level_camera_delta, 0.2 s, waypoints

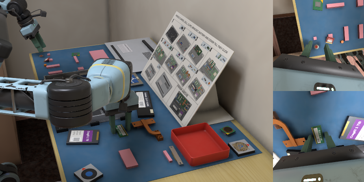R -48 721 1006, 0 100 1, -93 1 -38, 40. L -431 687 1587, 40 92 0, -2 1 -100, 41. Base. Camera 734, 0 50 87, 100 -1 0

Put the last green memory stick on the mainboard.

R500502500500499500497 L500500500 B500500500
